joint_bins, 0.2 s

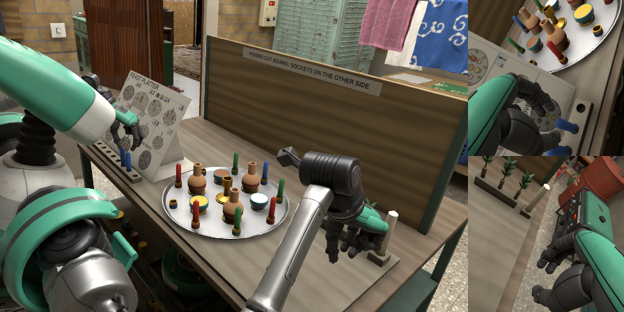R joints 119 97 -71 111 -93 87 -160, 448 -460 207, -1 0 -100, 99 -12 -1, 23, tips 15 28 124, 24 66 125, 6 66 125, -10 40 66, -22 39 59. L joints 109 101 -76 129 110 -69 -15, 405 303 121, 0 0 -100, -73 68 0, 27, tips 15 -26 124, 24 -68 126, 6 -68 126, -10 -40 66, -22 -39 60. Torso joints 154. Base. Camera -29 -672 620, 61 65 -45, 75 -65 7

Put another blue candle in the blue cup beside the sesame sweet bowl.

128 128 128 128 128 128 128 61 128 128 128 128 128 128 128 128 128 128 128 128 128 128 128 125 130 126 131 126 132 127 73 128 128 128 128 128 128 128 128 128 128 128 128 128 128 128 128 128 128 128
